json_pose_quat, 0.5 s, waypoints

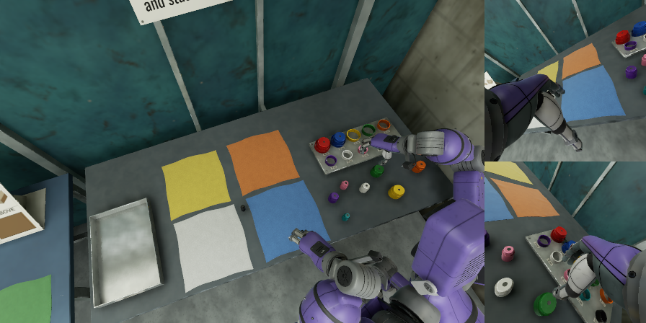R 556 -201 94, 1 0 -100, 100 10 0, 60, tips 15 9 124, 24 84 126, 6 84 125, -10 40 66. L 451 236 176, 0 0 -100, -100 0 0, 96, tips 15 12 123, 21 -106 124, 4 -106 125, -13 -107 122. Base. Camera 440 429 989, 41 -23 -88, -61 -79 -8
{"right": {"position": [0.556, -0.201, 0.094], "rotation": [0.004, 0.672, 0.740, 0.000], "gripper": 0.060, "thumb": [0.015, 0.009, 0.124], "index": [0.024, 0.084, 0.126], "middle": [0.006, 0.084, 0.125], "ring": [-0.010, 0.040, 0.066]}, "left": {"position": [0.451, 0.236, 0.176], "rotation": [0.001, 0.707, -0.707, 0.001], "gripper": 0.096, "thumb": [0.015, 0.012, 0.123], "index": [0.021, -0.106, 0.124], "middle": [0.004, -0.106, 0.125], "ring": [-0.013, -0.107, 0.122]}, "base": [0.000, 0.000, 0.000]}

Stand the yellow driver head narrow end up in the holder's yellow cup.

{"right": {"position": [0.419, -0.199, 0.084], "rotation": [-0.001, 0.561, 0.828, 0.000], "index": [0.024, 0.085, 0.126], "middle": [0.006, 0.083, 0.125], "ring": [-0.010, 0.041, 0.066]}, "left": {"rotation": [0.000, 0.707, -0.707, 0.001]}}
